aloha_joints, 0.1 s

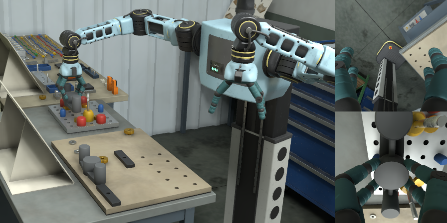R joints 70 96 -81 87 -87 80 6, 365 -592 110, 0 0 -100, -96 27 0, 34, tips 21 -23 130, 19 27 131, -19 27 131, -19 -26 131. L joints 116 66 -90 102 106 -110 164, 434 314 335, 0 0 -100, 57 -82 0, 112, tips 19 66 131, 19 -66 131, -19 -66 131, -19 66 131. Torso joints 753. Base. Camera 1522 1199 831, -64 -68 -35, -74 67 5
[2.029, 1.152, -1.579, 1.783, 1.851, -1.925, 2.854, 1.00, 0.019, 0.066, 0.131, 0.019, -0.066, 0.131, -0.019, -0.066, 0.131, -0.019, 0.066, 0.131, 1.230, 1.679, -1.411, 1.518, -1.526, 1.390, 0.111, 0.30, 0.021, -0.023, 0.130, 0.019, 0.027, 0.131, -0.019, 0.027, 0.131, -0.019, -0.026, 0.131, 0.753, 0.000, 0.000, 0.000]

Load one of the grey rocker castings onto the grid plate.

[2.028, 1.160, -1.579, 1.788, 1.850, -1.924, 2.851, 1.00, 0.019, 0.066, 0.131, 0.019, -0.066, 0.131, -0.019, -0.066, 0.131, -0.019, 0.066, 0.131, 1.227, 1.692, -1.409, 1.542, -1.525, 1.391, 0.100, 0.17, 0.019, 0.003, 0.117, 0.019, -0.017, 0.106, -0.019, -0.017, 0.105, -0.019, 0.018, 0.106, 0.754, 0.000, 0.000, 0.000]
